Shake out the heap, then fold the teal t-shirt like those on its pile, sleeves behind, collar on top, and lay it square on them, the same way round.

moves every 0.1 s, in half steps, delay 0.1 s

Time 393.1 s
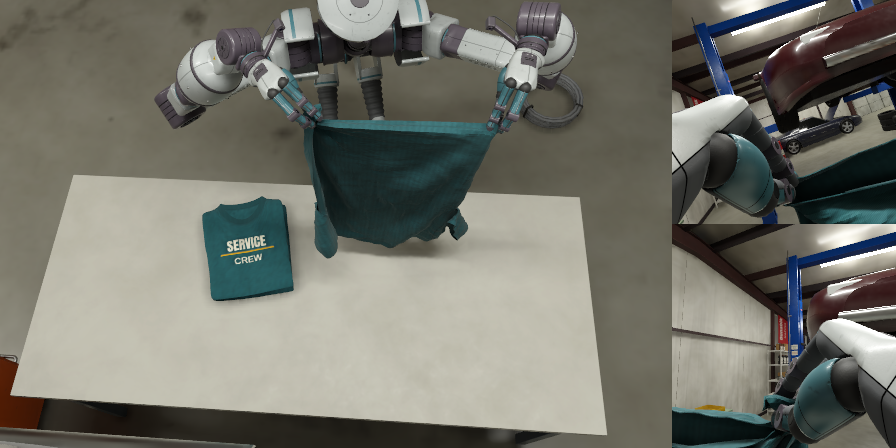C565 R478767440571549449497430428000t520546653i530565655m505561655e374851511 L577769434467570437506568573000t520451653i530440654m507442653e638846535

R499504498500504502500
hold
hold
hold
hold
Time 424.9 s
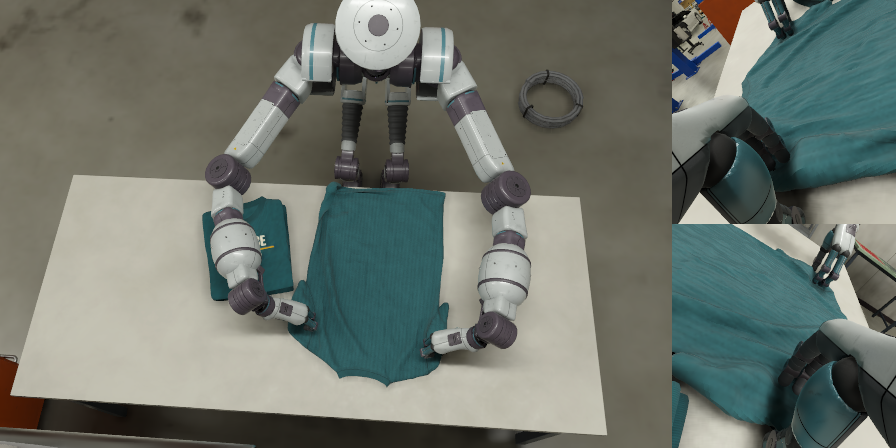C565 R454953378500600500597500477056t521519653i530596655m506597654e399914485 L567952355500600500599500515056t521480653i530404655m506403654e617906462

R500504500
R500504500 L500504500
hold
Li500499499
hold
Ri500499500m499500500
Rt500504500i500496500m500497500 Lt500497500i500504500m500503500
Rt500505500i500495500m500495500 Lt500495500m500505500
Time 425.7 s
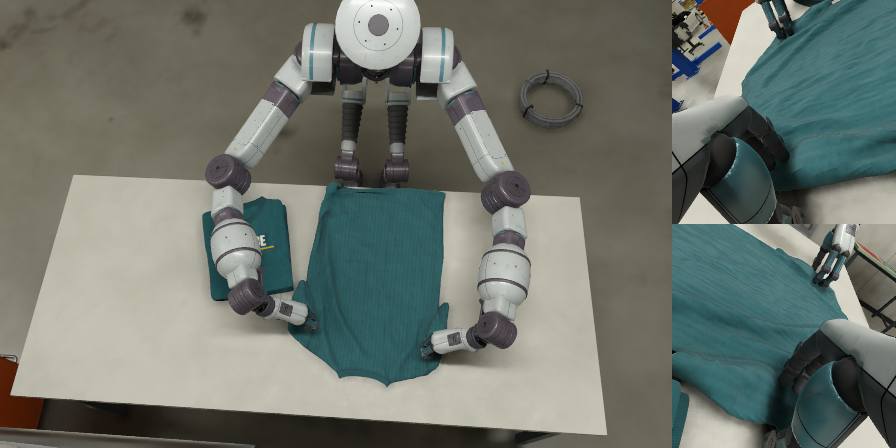C565 R454953378500600500597500477056t521519653i530596655m506596654e399915485 L566953355500600500599500515056t521480653i530404654m506404654e617906462

Rt500505500i500495500 Li500504501
Rt500504500i500495500m500496500 Lt500496500i500504500m500504500
Rt500504500i500495500m500496500 Lt500497500i500504500m500504500
R500504500t500504500i500495500m500496500 Lt500497500i500505500m500504500
Rt500504500i500495500m500496501 Lt500497500m500504500
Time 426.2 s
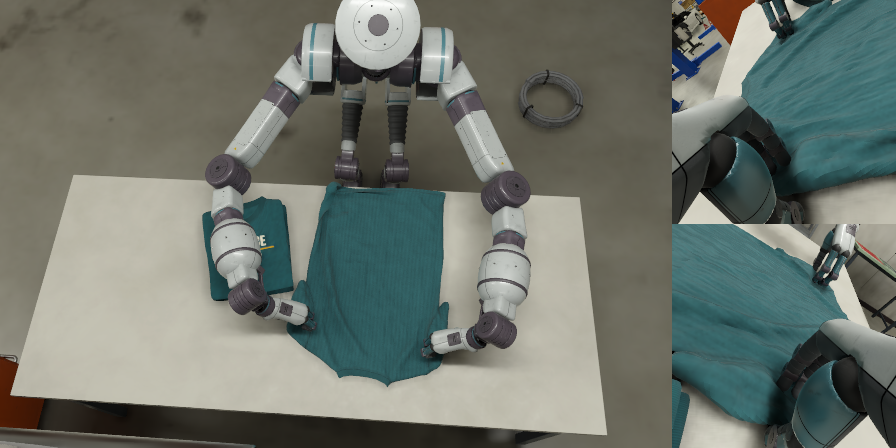C565 R454953378500600500597500477043t521526653i530589655m506590654e399915485 L566953355500600500599500515044t522475653i530409654m506410654e617906462

Rt500505500i500495500m500496501 Lt500496500i500504500m500504500
Rt500505500i500494500m500496500 Lt500496500i500505500m500504500
Rt500505500i500494500m500495500 Lt500496500m500504500
Rt500505500i500494500m500495500 Lt500496500i500504500m500504500
R499506498t500505500i500494500m500495500 Lt500496500i500505500m500504500
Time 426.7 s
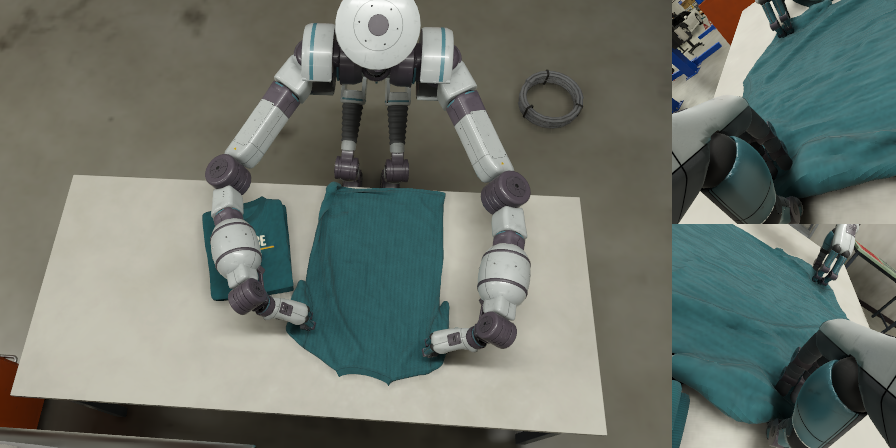C565 R454953378500600500597500477030t522532654i530581655m506583654e399915485 L566953355500600500599500515033t522470653i530416654m506416654e617906462

Rt500505500i500494500m500495500 Lt499496500m500504500
Rt500505500i500494500m500496501 Lt499496500i500505500m500504500
R500504500t500506499i500493499m500496500 L500506498t500496500i500505500m500504500
Rt500506500i500493500m500495500 Lt500496500i500505500m500504500
Rt499505500i500494500m500495500 Lt500496500i500505500m500504500
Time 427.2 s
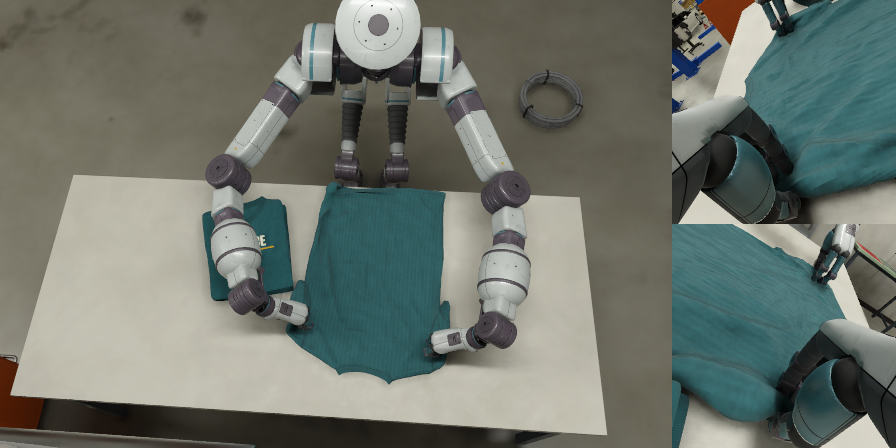C565 R454953378500600500597500477012t522540653i530572655m506575654e399915485 L566953355500600500599500515020t521463653i530423655m506423654e617906462

Rt499504500i500494500m500496500 Lt500496500i500505500m500504500
Rt500506500i500493499m500495500 L502504500t500496500i500505500m500504500
Rt500506500i500493499m500495500 Lt500496500i500505500m500504500
Rt500507499i500496499m500495500 Lt500495500i500506500m500504500
Rt500503499i500497499m500495500 L500506498t500495500i500506500m500504500
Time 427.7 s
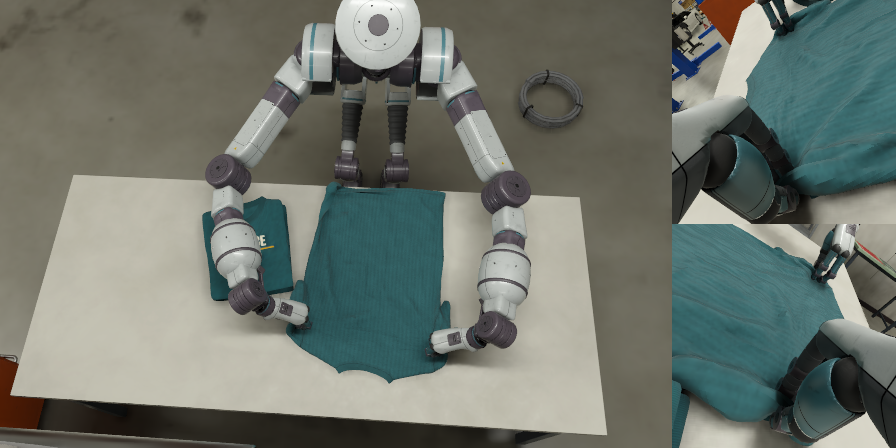C565 R454953378500600500597500477002t521544655i530566656m506568655e399915485 L566953355500600500599500515008t522457653i530429655m506428654e617906462

Ri500498499m500494500 Lt500495500i500507500m500505500
Rm500494500 L500504498t500495500i500507499m500505500
Rt501511497i499493497m500498498 Lt500493499i500507498m500505500
Rt502523492i499485494m500495496 Lt500497499i500504499m500506500
Rt504534487i499478491m501492495 Lm500506500
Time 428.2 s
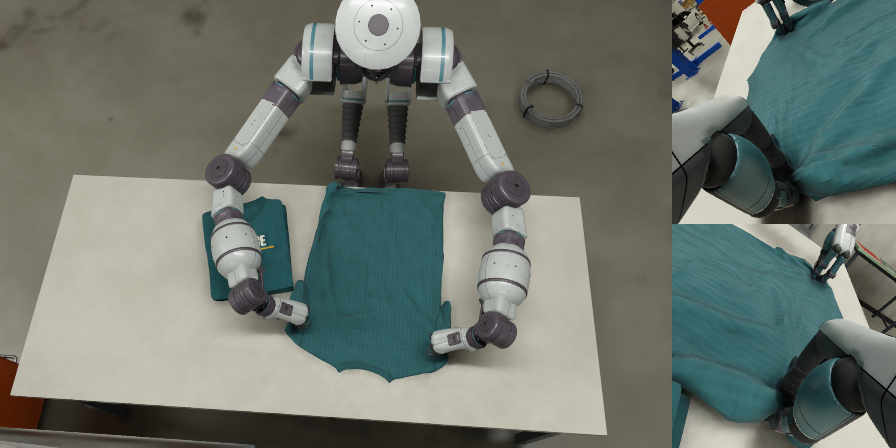C565 R454953378500600500597500477001t521544654i530566655m506564655e399915485 L566953355500600500599500515001t522455654i530434656m506433655e617906462

Rt504536485i499476489m501490494 L502506499t500489497i500508497m500503498
Rm501491495 Lt502476492i499516494m500505496
Lt503465486i498523490m501509494
Lt504464485i498525489
hold
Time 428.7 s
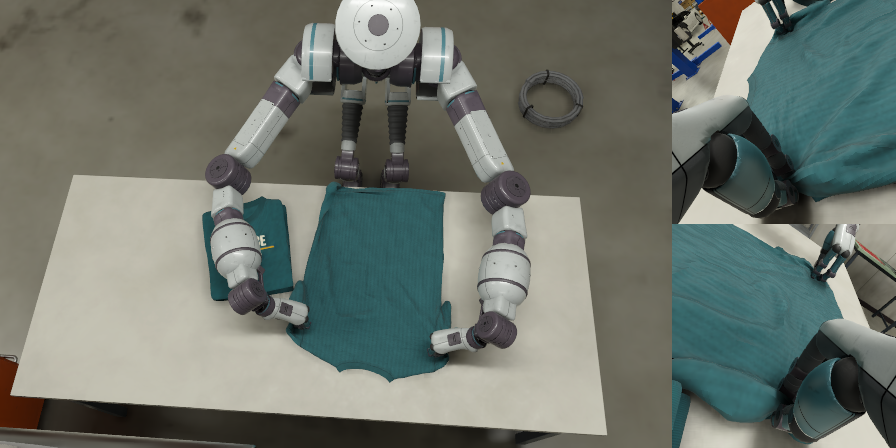C565 R454953378500600500597500477000t521546654i528566655m506564654e399915485 L566953355500600500599500515000t522454654i532435656m506437654e617906462

L500504500
hold
hold
hold
hold
R500506498
hold
hold
L500506498
R500504500
hold
hold
R500506498 L500504498
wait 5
R502494499501500504500 L500494498501500496500
R507480498502500511500 L502482500500500490500
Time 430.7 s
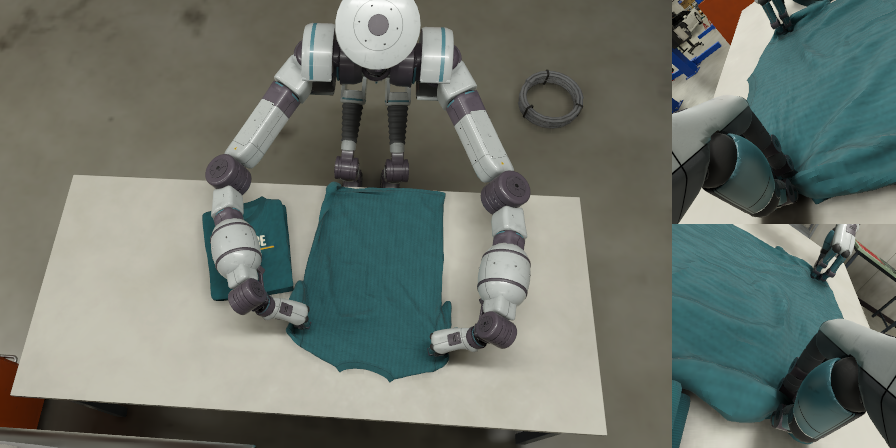C565 R454953378500600500597500477000t521546654i528566655m506564654e400915485 L566953355500600500599500515000t522453654i531435656m506438654e617906462

R513464497503500515500 L503466503502500484500
R515450496503500519500 L507454506503500480500
R517446496505500522500 L507450506503502478500t504465485
R518448494506500524500 L507452506504502476500
R519454490506500526500 L507454506504502474500
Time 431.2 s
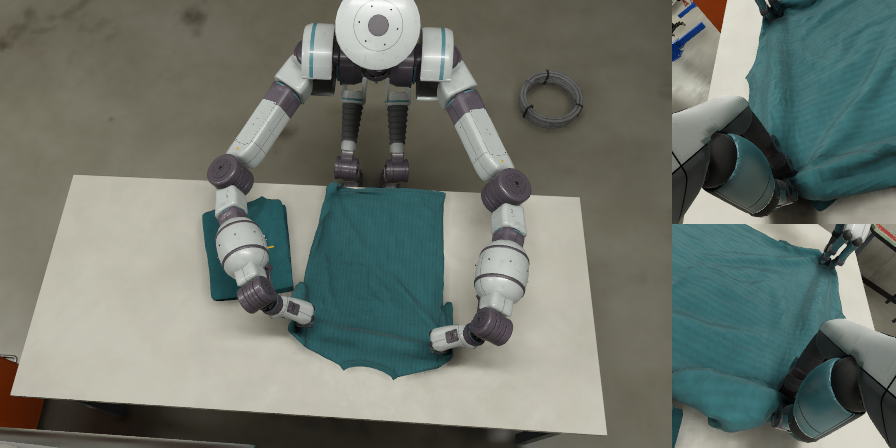C565 R456944377487599503596513477000t521546654i528566655m506564654e404907481 L568944356514599502598486514000t522453654i531435656m506438653e616899461

R517454488506500526500 L509454506504500474500
R520454486506500526500 L511454507502500474500
R520456484506500526500e555444470 L512458509502502474500
R521458482506500526500 L510458511504502474500e483456496
R519458480506500526500 L512458511504502474500
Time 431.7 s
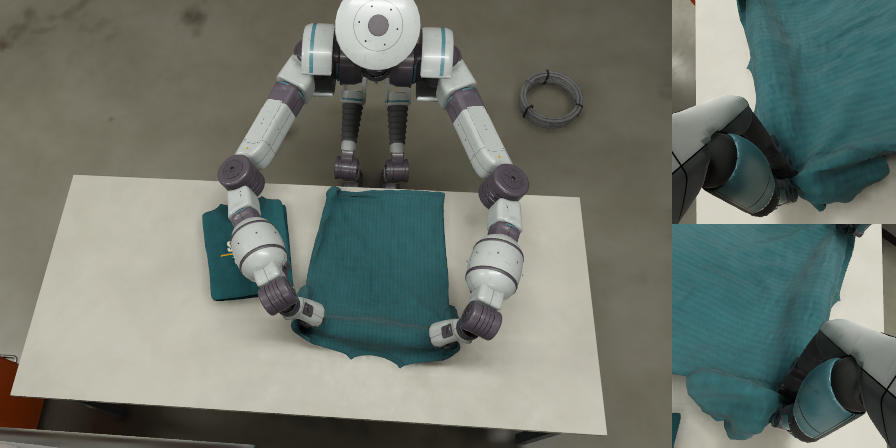C565 R460932374465593508591536478000t521546654i528566655m506564654e416894472 L572933358535593504593465512000t522453654i531435656m506438653e611889459

R520460478504500526500 L512458511504500474500
R518462478504500524500 L513464514504500474500
R515470481503500519500 L510470511503502480500
R512480486503500515500 L506480508501502486500
R504490493 L505490505502500492500
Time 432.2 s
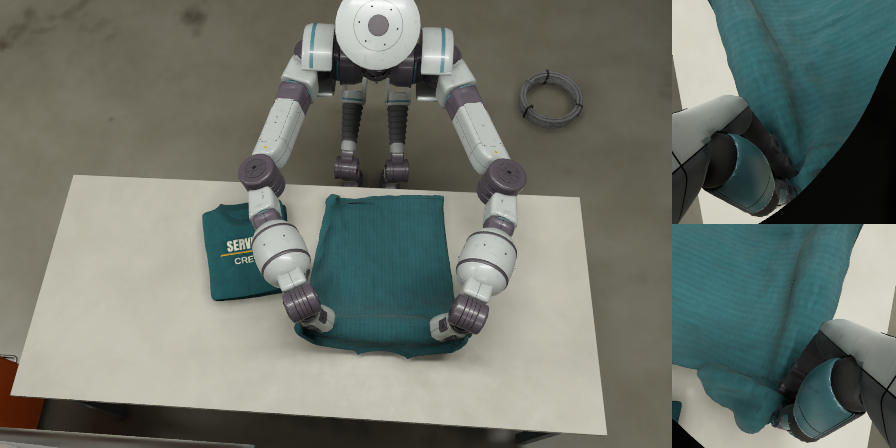C565 R464923370449585513582553480000t521547654i528566655m506564654e434882465 L575923360553585506584447510000t522453654i531435656m506438653e608881458

R500498498501500504500 L501496502
R496500499500500502500
hold
hold
hold
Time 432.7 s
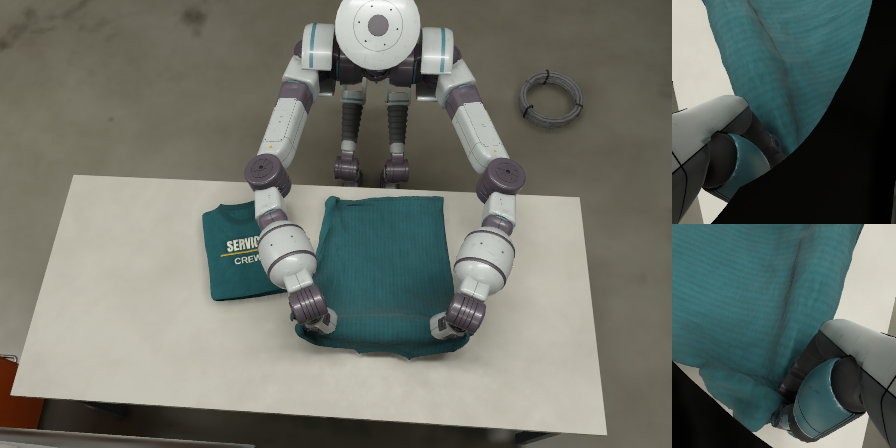C565 R464921368444582513579558481000t521547654i528566655m506564654e437881464 L576921361557582507582443509000t522453654i531435656m506438653e607880458

hold
hold
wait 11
R500510500 L500510500
R500524500500502500500 L502524499500498500500
R500538500500504500500 L502538499
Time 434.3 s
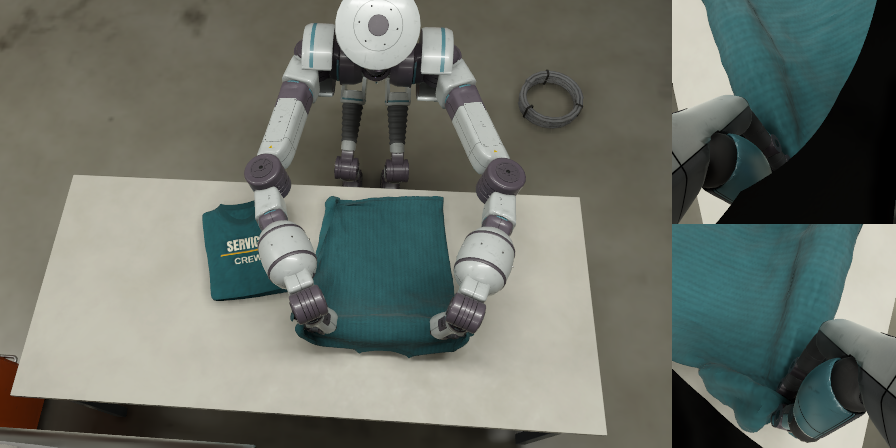C565 R464922368444582513579557480000t521547654i528566655m506564654e437881464 L576922361557582507582443509000t522453654i531435656m506438653e607880458

R500546498500504500500 L503546497500496500500
R503550497500504500500 L502550499500496500500
R507548498499504498500 L502548499500496502500
R515544497499504496500e498520501 L500542498499496504500e511518505
R523540497498504493500 L499540498499496506500
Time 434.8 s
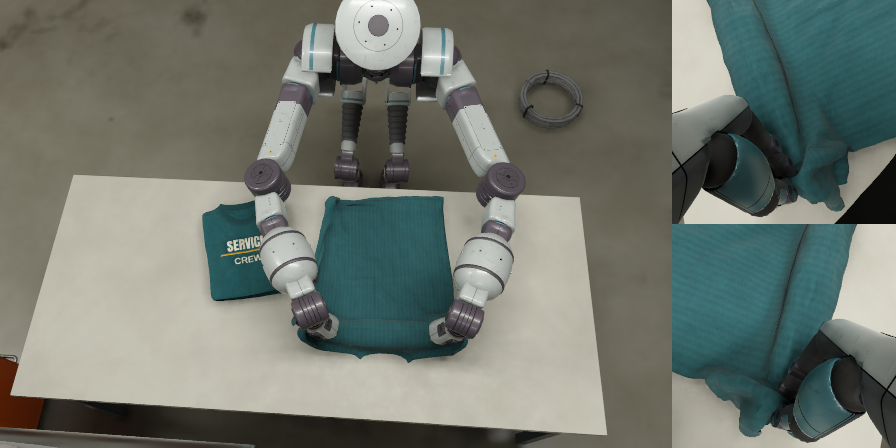C565 R466934368445582515579557477000t521547654i528566655m506564654e436887464 L576934361556583509582444512000t522453654i531435656m506438653e608886458

R530536497498504493500 L497536497498496508500
R532536495498504491500 L497536497498496510500
R525538492497502489500 L495538495497496512500
R517540490496502485500 L495540495496498516500
R507540489493504480500 L496540491495498519500
